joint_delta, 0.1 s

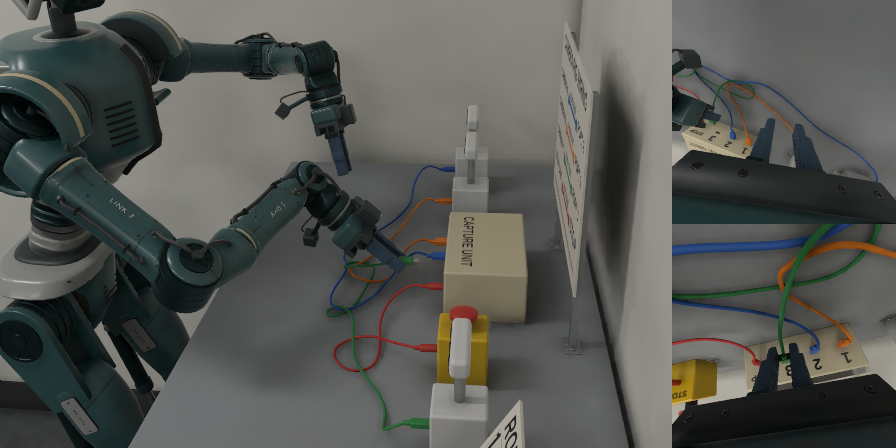R joints 54 15 -74 93 11 -79 73, 562 -5 908, 73 3 -68, -2 100 3, 16. L joints 64 58 -61 120 75 -84 59, 440 200 995, 25 -21 -94, 1 98 -21, 26. Torso joints 426. Base. Camera 704 -1265 1587, -17 89 -43, 98 17 -5

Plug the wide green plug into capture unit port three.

R504473495423494540484484 L501546476580414451523500 B500500500
